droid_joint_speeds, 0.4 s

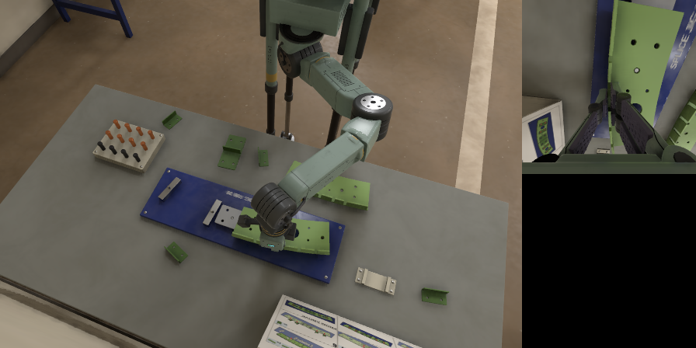R joints -52 104 84 78 78 100 55, 795 124 925, -2 2 -100, -99 -14 2, 4. Torso joints 603. Base. Camera 1084 222 1823, -45 -20 -87, -36 93 -3

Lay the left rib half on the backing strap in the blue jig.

[-0.01, -0.04, 0.03, 0.03, 0.03, -0.04, -0.01, 1.00, 0.000, 0.000, 0.000, 0.000]
